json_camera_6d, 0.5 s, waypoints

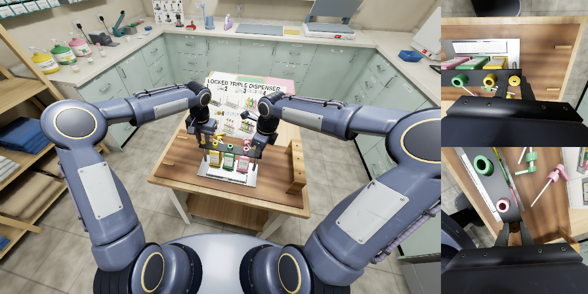R 156 17 644, 0 64 77, 53 -65 54, 23. L -73 -24 679, 0 64 76, -95 -25 21, 25. Base. Camera 674, 0 -64 -77
{"right": {"position": [0.156, 0.017, 0.644], "rotation": [-0.849, -0.407, 0.337, 0.528, -0.655, 0.541], "gripper": 0.023}, "left": {"position": [-0.073, -0.024, 0.679], "rotation": [-0.323, 0.724, -0.610, -0.946, -0.247, 0.208], "gripper": 0.025}, "base": [0.000, 0.000, 0.000]}

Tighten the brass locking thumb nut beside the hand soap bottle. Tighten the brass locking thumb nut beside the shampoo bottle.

{"right": {"position": [0.155, 0.017, 0.644], "rotation": [0.033, -0.767, 0.641, 0.999, 0.020, -0.026], "gripper": 0.000}, "left": {"position": [-0.073, -0.024, 0.679], "rotation": [-0.981, 0.146, -0.126, -0.193, -0.750, 0.633], "gripper": 0.000}, "base": [0.000, 0.000, 0.000]}
